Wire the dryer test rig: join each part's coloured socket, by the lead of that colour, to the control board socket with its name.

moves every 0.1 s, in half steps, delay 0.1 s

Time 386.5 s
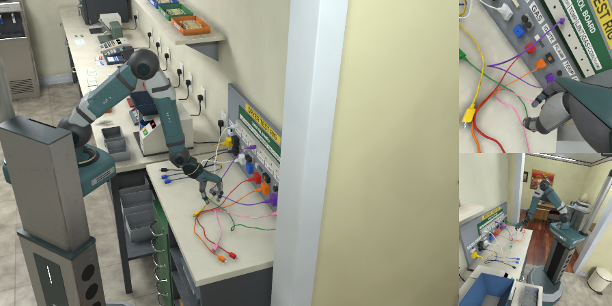C530 R482767630507598483595498530011t516528624i516565624m506543573e429630624

R497500411518546501500t499499501i499501501m500500501
R496500408518548501500t500505499i500496499m500500498
R494502408518548499500t500500501i500500501m500500501
R494510408518548497500t500498501i500502501
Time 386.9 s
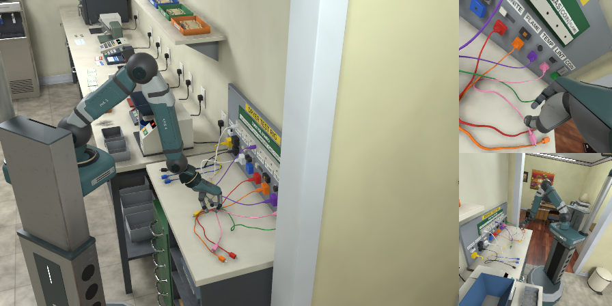C530 R482767615502600494600498500009t515530624i516563625m506543573e429630616

R495518410518548497500
R495530414518546497500
R495542424516540498500
R494552444512528498500
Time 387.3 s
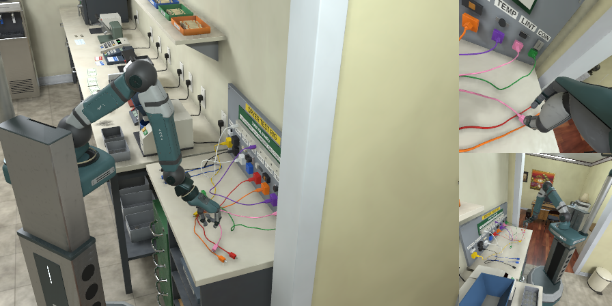C530 R481772595505600509592499462011t515528625i516565626m506543574e431636602

R495552466506516499500
R498542484502508498500
R497528494
R500514498500500500500
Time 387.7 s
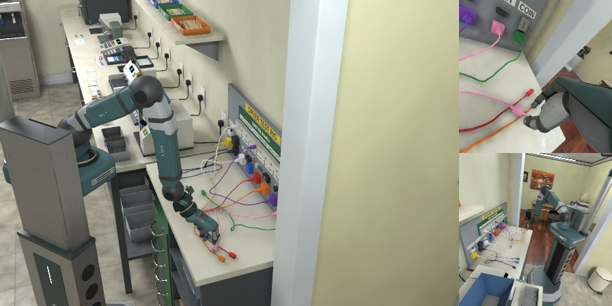C530 R480782589507599513588500452011t515528625i516565626m506543574e436644598

R500506498
hold
R498502500
hold
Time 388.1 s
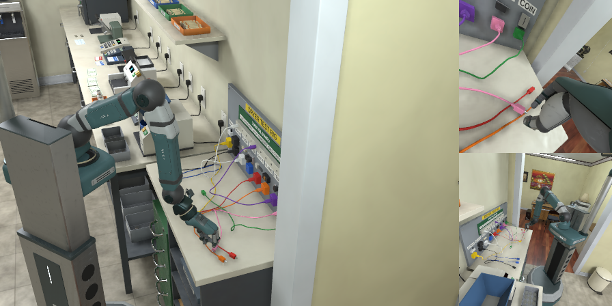C530 R480783589507599512588500452011t515528625i516565626m506543574e436645598

hold
hold
R509506507500498500500
R518514515500496500500
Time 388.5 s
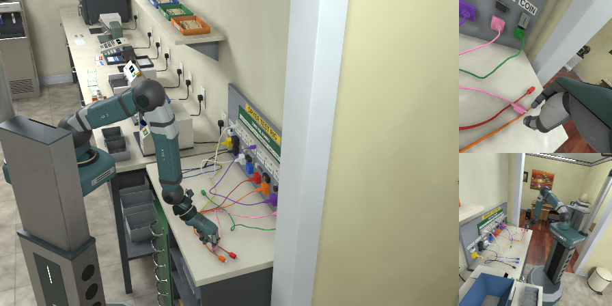C530 R481784590507599512588500452011t515528625i516565626m506543574e437645598

R521520521500494500500
R521522519500494500500
R514522514
R507522507500498500500
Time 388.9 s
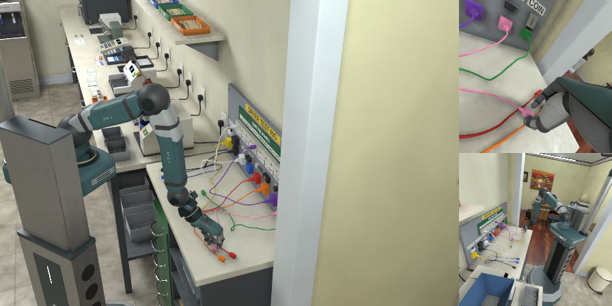C530 R485788593506599513590500456011t515528625i516565626m506543574e440650600

R505518503
R502514502
R500508500
hold
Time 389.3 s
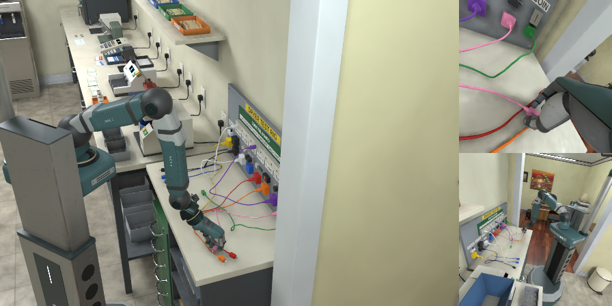C530 R485791594506599513590500456011t515528625i516565626m506543574e441653600

hold
hold
Rt500506500i500495500
hold
Rt500506500i500494500
